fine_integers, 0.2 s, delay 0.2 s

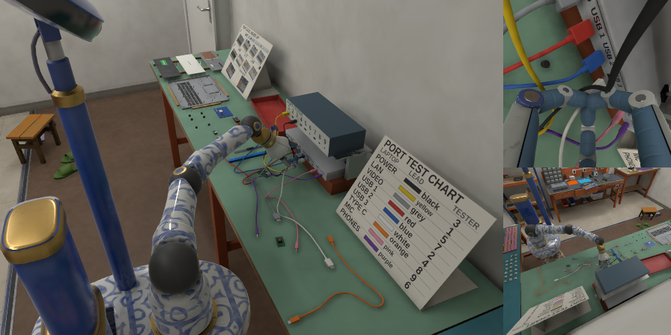R 591 504 865, 68 -2 -73, 43 -80 42, 0, tips 0 -7 134, 4 4 132, -9 6 134. Base. Camera 28 -630 1722, 27 78 -57, 94 -34 -3
59125,50395,86502,25812,8428,10110,0,0,-741,13383,422,409,13191,-851,620,13391,0,0,0

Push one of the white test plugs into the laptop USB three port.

59680,50224,86470,25874,8218,9941,730,0,865,12074,-1277,-691,11582,1049,-580,11487,3,6,0
